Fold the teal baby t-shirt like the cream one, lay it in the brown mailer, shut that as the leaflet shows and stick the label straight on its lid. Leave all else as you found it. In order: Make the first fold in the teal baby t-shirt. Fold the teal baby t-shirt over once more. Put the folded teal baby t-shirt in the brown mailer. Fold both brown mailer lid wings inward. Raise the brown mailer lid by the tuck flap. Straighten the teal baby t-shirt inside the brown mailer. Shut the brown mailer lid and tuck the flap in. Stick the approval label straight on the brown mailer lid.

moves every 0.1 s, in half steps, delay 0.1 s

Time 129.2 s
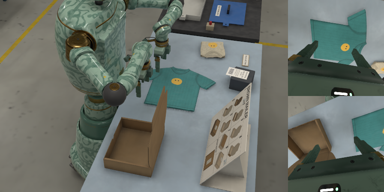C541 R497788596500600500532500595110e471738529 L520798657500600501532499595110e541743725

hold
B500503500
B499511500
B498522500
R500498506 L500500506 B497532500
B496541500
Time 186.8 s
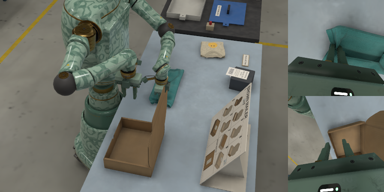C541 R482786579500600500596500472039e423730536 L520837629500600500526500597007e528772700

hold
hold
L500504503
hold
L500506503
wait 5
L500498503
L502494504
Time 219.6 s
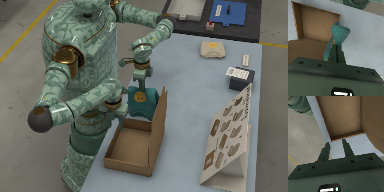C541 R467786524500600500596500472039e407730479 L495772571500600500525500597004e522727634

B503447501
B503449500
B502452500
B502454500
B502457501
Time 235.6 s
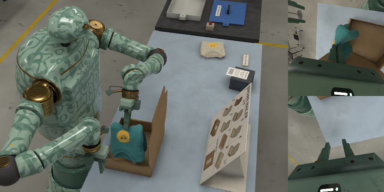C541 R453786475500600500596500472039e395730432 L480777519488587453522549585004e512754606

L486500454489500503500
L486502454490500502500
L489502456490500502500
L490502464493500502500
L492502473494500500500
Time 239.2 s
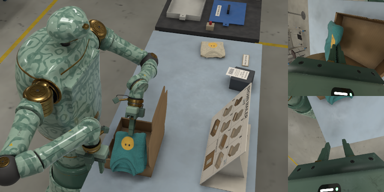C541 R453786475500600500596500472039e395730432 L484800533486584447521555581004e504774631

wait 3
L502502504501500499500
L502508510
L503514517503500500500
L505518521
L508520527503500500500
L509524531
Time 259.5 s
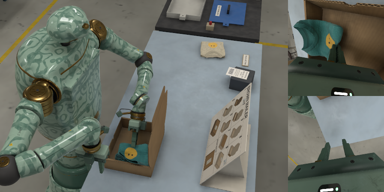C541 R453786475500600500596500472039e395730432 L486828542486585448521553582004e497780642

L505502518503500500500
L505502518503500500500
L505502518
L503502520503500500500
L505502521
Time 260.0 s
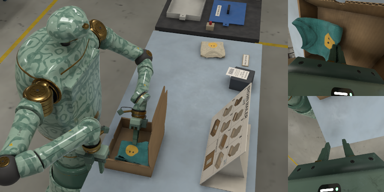C541 R453786475500600500596500472039e395730432 L487829547487586450521551583004e497778646

L505502521501500499500
L503502520501500499500
L505500518503500500500
L503500517503500500500
L505502518
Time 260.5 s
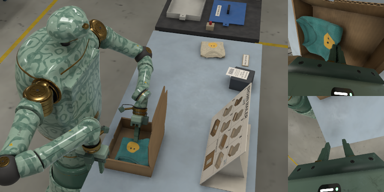C541 R453786475500600500596500472039e395730432 L489829552487587452521550584004e497777650

L503502520503500500500
L503500520504500498500
L506500520
L505500518
L505500518
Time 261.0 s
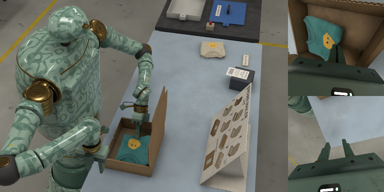C541 R453786475500600500596500472039e395730432 L490830557488588453522548585004e496775654

L503500517503500500500
L503500514
L503500511
L502500510
L502500507
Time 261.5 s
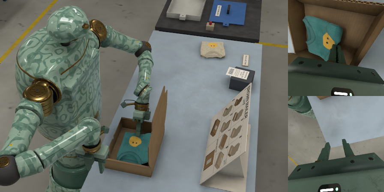C541 R453786475500600500596500472039e395730432 L491830561488588454522547585004e496773657

L500500503501500499500
hold
hold
hold
L500500500500500500510
L500498500500500500505
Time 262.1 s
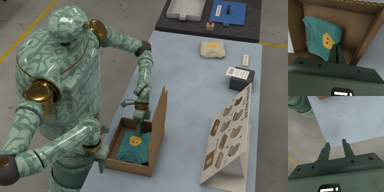C541 R453786475500600500596500472039e395730432 L491830561488588455522547586004e496773657

hold
hold
L499498499500500500508
hold
L499496499500500500514
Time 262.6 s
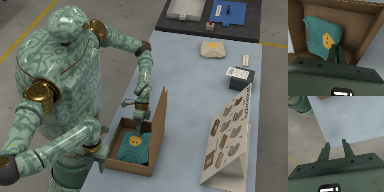C541 R453786475500600500596500472039e395730432 L491830561488588455522547586016e496773657

L499496499
L500494500
L500490503
L502486507
L502484510
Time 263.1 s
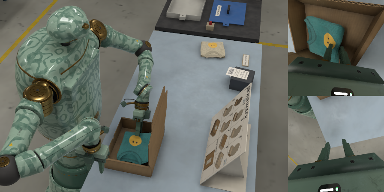C541 R453786475500600500596500472039e395730432 L491828561488588455522547586024e497772658

L503480514500500500503
L503476517
L503474517
L505474515
L505472515500502500500
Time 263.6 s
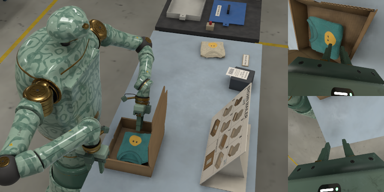C541 R453786475500600500596500472039e395730432 L492822565488588455522547586027e497768662

L503470517504504498500
L503466520507508496500
L504464523512512493500
L505460527517516491500
L505458527518520490500
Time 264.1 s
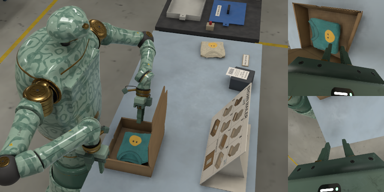C541 R453786475500600500596500472039e395730432 L493813570489592462530540587027e501761663

L506458525519522488503
L505458524519522488500
L506462522519520488500
L505466518518518490500
L502474516515514492500
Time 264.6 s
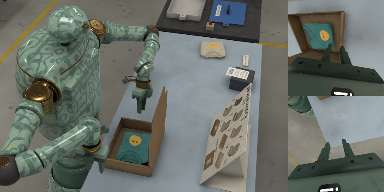C541 R453786475500600500596500472039e395730432 L495803577494598479549521584027e508751659

L503482511511510494500
L502488507506506497500
hold
hold
hold
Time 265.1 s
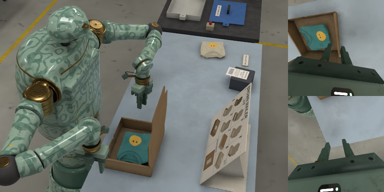C541 R453786475500600500596500472039e395730432 L495799579496599486555514582030e509748657

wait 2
R504496504 L500494500500504500500
R511490505500500500497 L501484501499508499500
R522484509 L503472503497514497500
R530480515500498500500 L503464506497520497500
R537474521 L506454505497526497500
R545470523500498500497 L507448507496530496500
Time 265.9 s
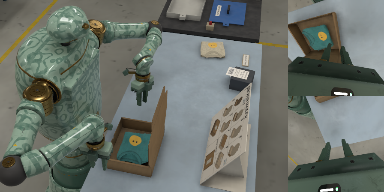C541 R460781478500600500596500473036e404730432 L496792579496599485567514573030e510743659

R549470524500498500500 L509444505494532495500
R550470525 L507446507494534495500
R550472525500498500500 L509450505497534494500
R550474525500498500497 L509454505497534494500
R547480523 L509462503496532496500
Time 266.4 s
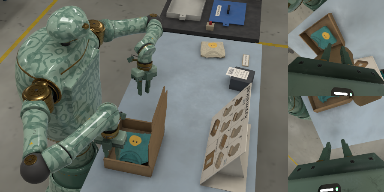C541 R472774484500600500597500474030e422728434 L498779581496598482585513550030e509736661

R543486521 L510472504496530496500
R540490519 L513482501496528496500
R539494517 L518488498497528494500
R539496517 L525492494496528493500e501514496
R542496517 L529492492496530493500e503516491
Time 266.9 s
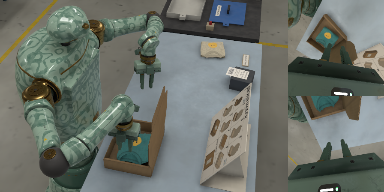C541 R483771489499600500597501475030e435727439 L502773581495598480596510524030e509736662

R542496517 L536492490496530493500
R540496519 L541492489496530493500
R539496517 L544494489496530493500
R539496517 L544494489496528493500
R536498514 L542494487496526493500
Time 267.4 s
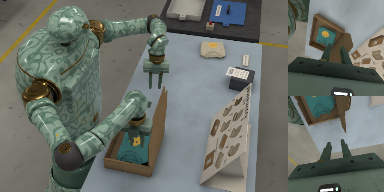C541 R495771493499600500597500475030e445726444 L513771578494597477600505496030e510739659

R532498513 L539494487497524494500
R527496512 L535496489497520494500
R522496509 L528498491496516496500
R516498507 L520498494497512497500
R510498504 L511496497
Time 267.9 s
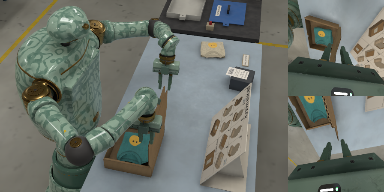C541 R502770496500600500597500474030e450725448 L522771575493597475597501477030e512741655

L506498497500502497500
hold
L499498501500500500500
L499498501
hold
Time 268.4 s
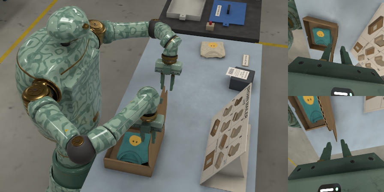C541 R503770497500600500597500474030e451725448 L524770575493597475597500475030e512741655

R500500500
R499504501 L499504501
R500508503500500500497 L499508501501500499497
R500510503 L500508503
R500510503 L500510503
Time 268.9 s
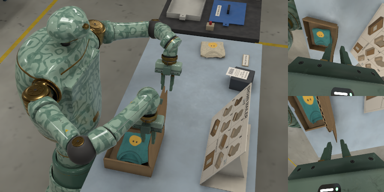C541 R504772497500600500597500475027e451726448 L524772575494597476597500475027e512742655

R500510503 L499510504503500500500
R500510503 L497510503
R500510503 L499510501
R500510503501498499500 L500512503
R502510504 L499510504501500499500
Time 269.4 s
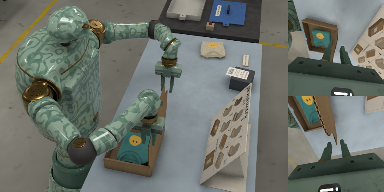C541 R504774498500600500597500475027e451727449 L524775576494597477597500475027e511743655

R500510503500500500500 L499510504
R500510503500500500497 L499510504503500500500
R500510503500500500500 L500510503
R500510503 L499510501
R502512504 L497512503501500499500
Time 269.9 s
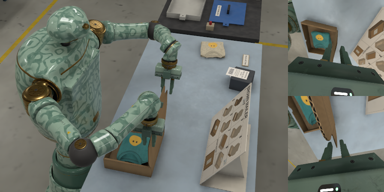C541 R504777498500600500597500475024e452729449 L524778577494597479597500475027e511744655

R502510504 L499510504501500499497
R500508503 L500510503501500499500
R499506501 L500506503
R499504501
L500500500
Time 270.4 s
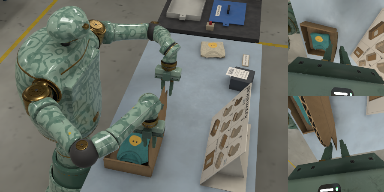C541 R504780499500600500597500475024e452730449 L524780577495598479597500475024e510745656

hold
R500498500500500500494 L500500500501500501495
hold
hold
hold
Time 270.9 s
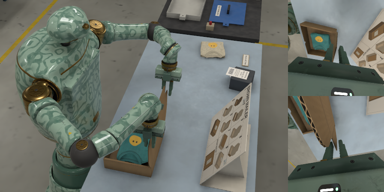C541 R505780499500600500597500475018e452730449 L524780577494598480597501475019e511745656

R499500501500500500494 L497498500499500499494
hold
hold
hold
R499498499500500500496 L500500500500500500496
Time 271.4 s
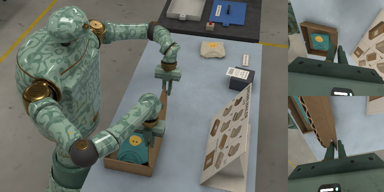C541 R505780499500600500597500475012e452730449 L524780577495598479597500475013e511745656

hold
hold
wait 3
R497498503500504500500 L497498503503496500500
R496498502500510500500 L496498502503492500500e500502500
R493500502500514500500 L493498502500486500500
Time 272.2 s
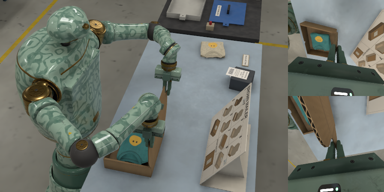C541 R504779499500600500596500472007e452731449 L524780577495598480597500478007e511745656

R493500502500518500500 L493498502500482500500
R492498503500520500500 L493498502500480500500
R492498503500522500500 L492498500500478500500
R492500503500524500500 L490500502500474500500
R492500503500528500500 L490500502500472500500
